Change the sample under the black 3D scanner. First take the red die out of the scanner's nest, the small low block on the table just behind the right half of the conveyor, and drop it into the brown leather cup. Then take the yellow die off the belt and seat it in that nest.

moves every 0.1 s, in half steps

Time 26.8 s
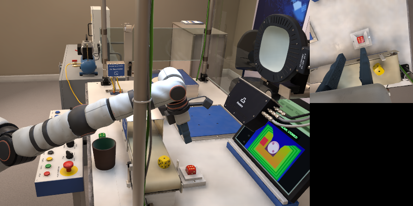C523 R532615443532594508524500403044e455588421

R496524502e504538514
R497512500e502524510
hold
hold
R511526499500502497500
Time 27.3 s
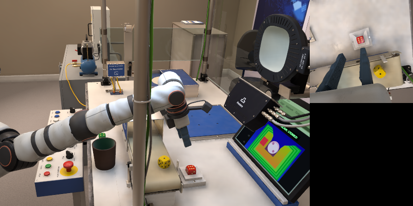C523 R532619443532594508524500403044e456593423

R528552498501502496500
R534568498501500496500
R531574498501500496500
R518570500
R507562501
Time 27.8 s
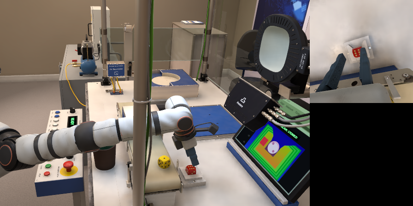C523 R540638443534594508523500403044e459600420

R502546501
R497532503
R496522505
R495514506
R495508503
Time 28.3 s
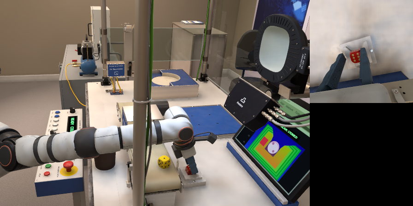C523 R540645444535593508523500403044e459603417

hold
hold
R497498500500500500481
hold
hold
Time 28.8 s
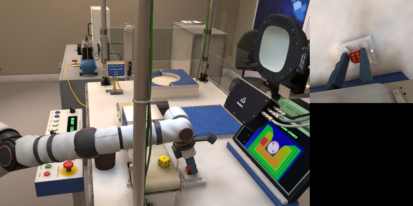C523 R540645443535593508523500403027e459603416

hold
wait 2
R497486500
R497470500
R496450499
R489432498
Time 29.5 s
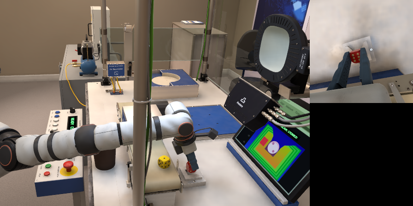C523 R541639443535593508523500403027e459601419

R477416499
R464408498
R441412507505498504500
R420426518508496509500
R409440524508496512500
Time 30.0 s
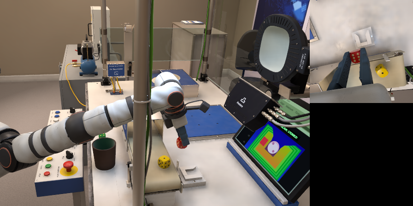C523 R528616445532594512525504403027e453591418

R403450526508496512500
R398452519506496511500
R397456508502496510500
R395464501499496507500
R396472497498498506500
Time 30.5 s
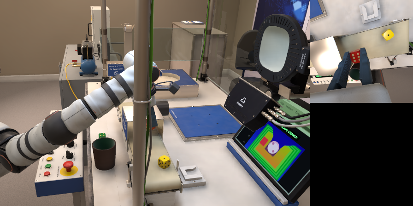C523 R502604449524596517528510405027e444586405

R401488498495500506500
R407508503492502509500
R414530513489504512500
R419546522488504514500
R426562533487504518500
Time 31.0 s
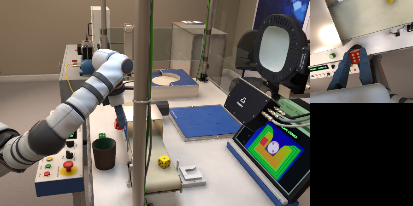C523 R479606450519598510526505404027e439588397

R432574539489502522500
R440574538490502523500
R452562530493502520500
R471536517497502513500
R486512507
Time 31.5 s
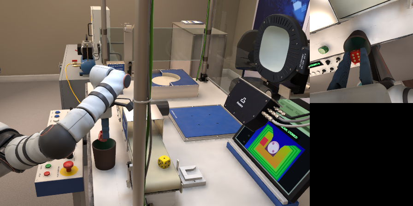C523 R464624458501600500523499403027e445592399

R495500503500500503500
hold
R499500502
hold
R499502502
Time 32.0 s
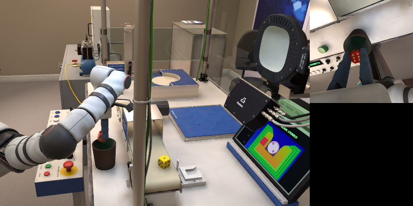C523 R463624458500600500523500403027e445592399

R503516500
R505530497
R507534498
R506528500501500498509
R502516501
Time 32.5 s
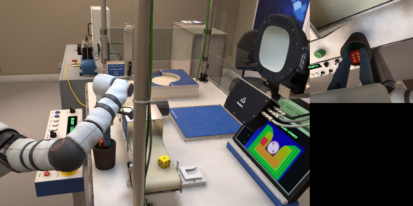C523 R465631457500600500523500403027e450602399

hold
hold
hold
hold
hold
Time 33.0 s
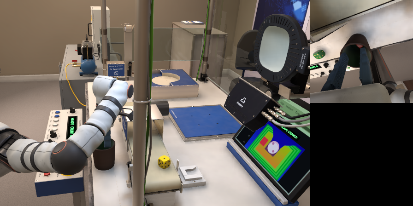C523 R465632457501600500523500403037e451603399

hold
hold
R502500501
hold
hold
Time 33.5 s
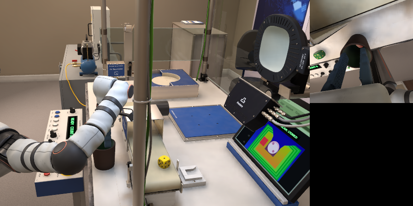C523 R465632457501600501523500403037e451603399

hold
R501470498500502500500
R505438497503506497500
R512416492509518489500
R523410486516528485507
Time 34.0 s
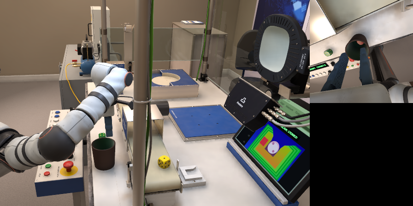C523 R468618456506600505514504401037e444593398

R537416473521540482500
R550428461521548482500
R568454456513554485500
R582482455501560487500
R589508456489560491500
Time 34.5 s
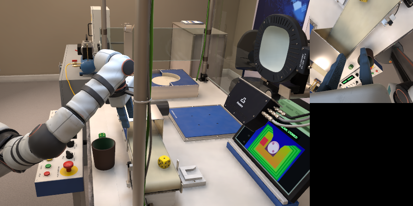C523 R483605446522597511472517405044e440589396

R589522453484556494500
R583532448480554493500
R574538443477550493500
R560536446476544495500
R547530453478536494500
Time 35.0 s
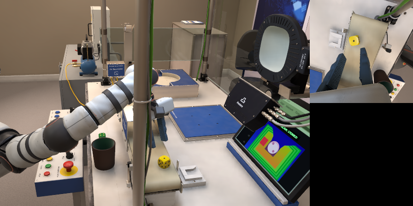C523 R505614431524595481431503428044e446589404

R527516473486520495500
hold
hold
hold
R505518497
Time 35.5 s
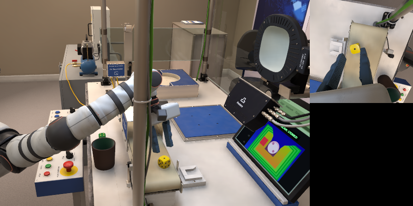C523 R508616428523593473425500434044e447590405

R512536495
R512536495
R508526497
R504520501
R504516501
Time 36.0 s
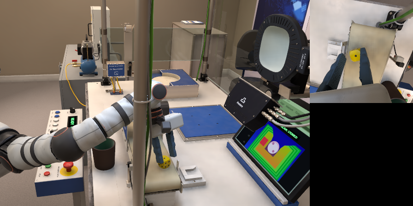C523 R512625426523593473425500434044e450596403

hold
R500502500
hold
R499498502500498500482
hold
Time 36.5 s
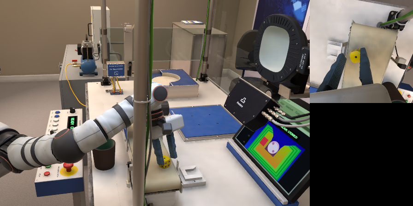C523 R512625426524593473425500434043e450597403

hold
hold
hold
R496500502500500497497
hold
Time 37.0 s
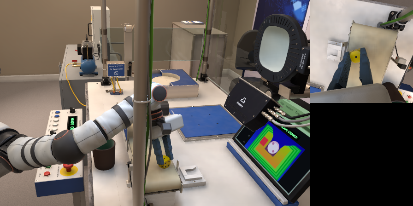C523 R512625426525593473425501433027e450597402

hold
hold
R500476500500498503500
R503454503500492506500
R510458516502476507500
